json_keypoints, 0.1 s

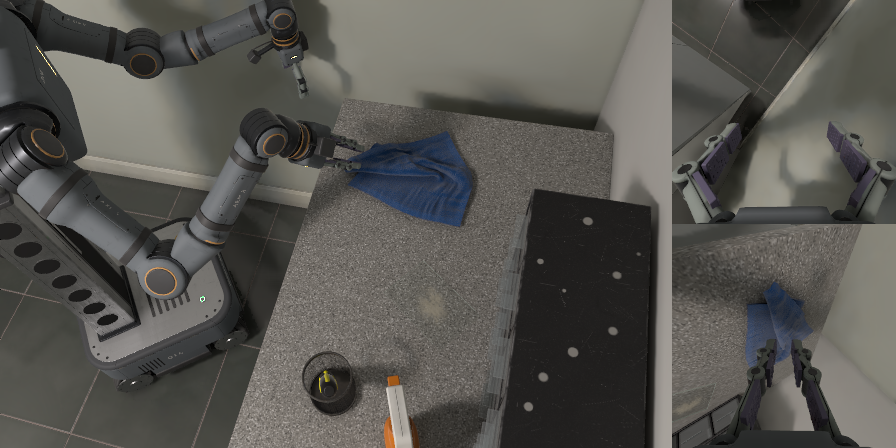R 607 -354 971, 66 4 -75, 57 63 53, 20. L 622 75 764, 0 0 -100, 0 100 0, 106. Camera 384 -1047 1949, 12 50 -86, 91 -40 -11
{"right": {"points": [527.7, -359.1, 1060.9, 595.3, -366.6, 960.0, 617.9, -341.6, 981.2]}, "left": {"points": [622.3, 74.9, 883.6, 622.2, 138.2, 763.8, 622.2, 12.2, 763.4]}}

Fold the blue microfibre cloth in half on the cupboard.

{"right": {"points": [615.1, -356.8, 1074.0, 684.2, -367.3, 974.5, 699.2, -333.5, 989.3]}, "left": {"points": [623.6, 74.8, 882.7, 623.4, 138.0, 762.8, 623.4, 12.0, 762.6]}}
